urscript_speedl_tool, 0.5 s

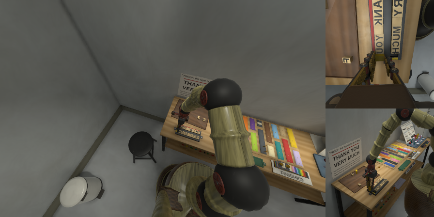R 157 900 409, 0 100 1, -33 1 -94, 25. Base. Camera 960, 0 84 54, 100 0 0

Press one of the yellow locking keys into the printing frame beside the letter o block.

speedl(in_tool([-0.001, 0.000, 0.018, 0.00, 0.00, 0.00]), a=5)
rq_move(224)
set_base([0.000, 0.000, 0.000])
